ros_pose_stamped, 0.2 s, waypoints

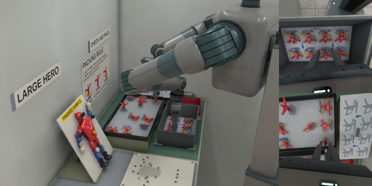R 597 -297 123, 0 0 -100, 15 -99 0, 27. L 392 -154 36, 0 0 -100, -47 88 0, 48. Base. Camera -278 1175 907, 51 -75 -41, -82 -57 2
right_pose: {position: {x: 0.5972, y: -0.2972, z: 0.1233}, orientation: {x: -0.997, y: -0.075, z: 0.002, w: 0.001}}
right_gripper: {position: 0.0272}
left_pose: {position: {x: 0.3917, y: -0.1540, z: 0.0361}, orientation: {x: 0.243, y: -0.970, z: -0.001, w: 0.002}}
left_gripper: {position: 0.0480}
base: {forward: 0.0000, left: 0.0000, turn_left: 0.000}

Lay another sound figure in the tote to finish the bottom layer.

right_pose: {position: {x: 0.5975, y: -0.2976, z: 0.1090}, orientation: {x: -0.997, y: -0.076, z: 0.001, w: 0.001}}
left_pose: {position: {x: 0.3918, y: -0.1543, z: 0.0211}, orientation: {x: 0.243, y: -0.970, z: 0.001, w: 0.001}}
left_gripper: {position: 0.0441}
